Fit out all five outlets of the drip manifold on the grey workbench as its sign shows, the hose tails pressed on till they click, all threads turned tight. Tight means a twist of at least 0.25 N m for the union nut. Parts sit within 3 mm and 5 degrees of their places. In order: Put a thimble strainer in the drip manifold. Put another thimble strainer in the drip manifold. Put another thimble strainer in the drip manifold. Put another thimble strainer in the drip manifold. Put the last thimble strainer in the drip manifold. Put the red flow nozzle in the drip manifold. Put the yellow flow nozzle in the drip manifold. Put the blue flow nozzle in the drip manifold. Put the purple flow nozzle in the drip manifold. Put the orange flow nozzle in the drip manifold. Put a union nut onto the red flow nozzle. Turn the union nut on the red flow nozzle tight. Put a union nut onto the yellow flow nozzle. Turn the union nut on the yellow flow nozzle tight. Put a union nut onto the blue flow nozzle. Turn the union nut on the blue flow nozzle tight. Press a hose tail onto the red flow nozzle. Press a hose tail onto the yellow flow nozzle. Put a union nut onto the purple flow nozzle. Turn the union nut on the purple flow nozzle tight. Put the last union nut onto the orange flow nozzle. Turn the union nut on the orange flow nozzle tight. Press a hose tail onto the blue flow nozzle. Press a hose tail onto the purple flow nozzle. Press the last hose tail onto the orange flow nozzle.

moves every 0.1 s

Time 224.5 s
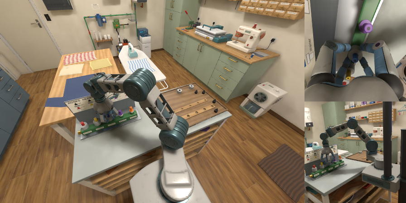C546 R427652364500600500504500400041t500470657i530500658m500530657r470500658e488564334 E477546

R501499500500466500500t500504500i495500500m500498500r505500500
Rt500502499i496500498m500496498r505500498
Rt500507497i488500495m500487495r514500494
R500500500t500512494i480500490m500479490r522500489
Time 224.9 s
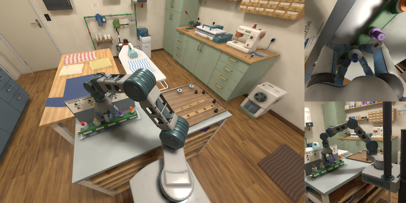C546 R427652364501600500533500406038t500472657i528500658m500529657r471500658e488564334 E477546

Rt500514494i478500489m500477489r524500488
Rm500478490
Ri479500490
Rt500512495
hold
R500498500
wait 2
R501498500500523501500
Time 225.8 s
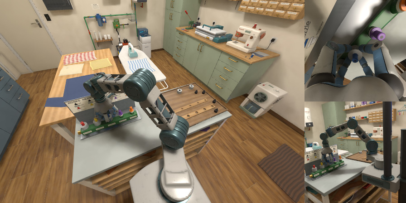C546 R427652364501600500530499405035t500473656i527500657m500527657r472500657e488564334 E477546

R501498500500546500500
R500498500500557500500
R500498500501558500500e500500499
R500498500501558500500
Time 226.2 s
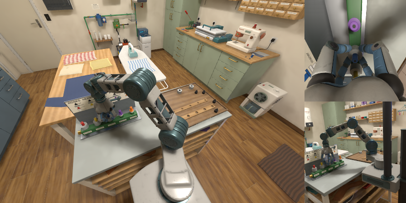C546 R427652364500600500452500412035t500473656i527500657m500527657r472500657e488563334 E477546

R500498501500558500500
R500498501500558500500
R500498501500558500500
R500498501500558500500
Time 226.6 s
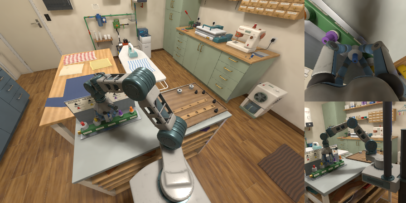C546 R427652364500600500403500476035t500473656i527500657m500527657r473500657e488562333 E477546

R500498501500558500500
R501498501500558500500
R501498501500558500500
R501498501500558500500
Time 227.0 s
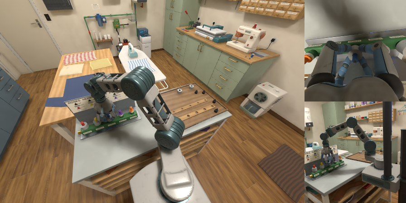C546 R427652364500600500412500547035t500473656i527500657m500527657r473500657e487561333 E477546

R501498501500558499500
R501498501500558499500e499500500
R501498501500558500500
R501498501500558500500
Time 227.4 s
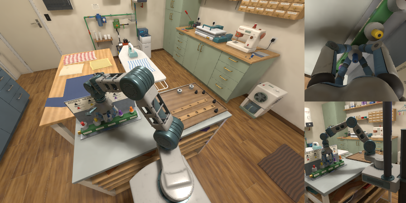C546 R427652364500600500475500597035t500473656i527500657m500527657r473500657e486561332 E477546

R501498501500558500500
R501498501500558500500m499479490
R501498500500558500500t500509496i484500493m499484493r518500492
R501498500500558500500t500503499i495500498m500494498r506500498
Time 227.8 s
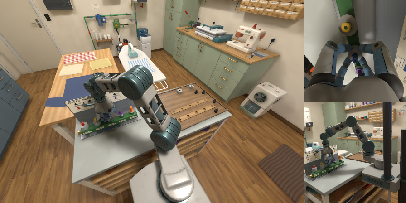C546 R427652364500600500564500577035t500473656i527500657m500527657r472500657e485559331 E477546

R501498500500554500500t500499500i501500500m500501500r499500500
R501498500500534500500t500497500i503500500m500503500r497500500
R501499500500509500500t500497500i503500500m500503500
R501500500500479500500
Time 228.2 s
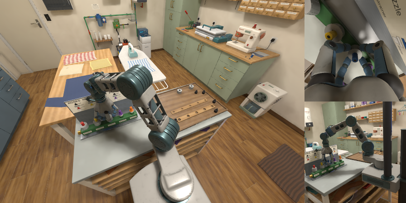C546 R427652364500600500586500550042t500469657i530500657m500530657r469500658e485559331 E477546

R500500500500456500500r499500500
R500500500500445500500e503505504
R500500500500443500500i501500500m500501500r498500500
R501500500500442500500t500499500i502500500m500502500
